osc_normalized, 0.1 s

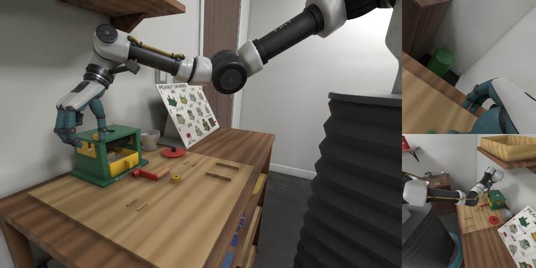R 561 -472 151, 0 0 -100, 87 49 0, 40, tips 27 16 125, 24 71 125, 6 72 125, -10 40 66, -21 39 60. Base. Camera 572 45 303, -53 -79 -29, -83 55 2

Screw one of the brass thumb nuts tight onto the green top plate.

[-0.009, -0.039, 0.002, 0.000, 0.000, 0.000, 0.37, -0.005, 0.010, -0.001, 0.000, 0.000, 0.000, 0.000, 0.000, 0.000, 0.000, 0.000, 0.000, 0.000, 0.000, 0.000, 0.000, 0.000, 0.000]
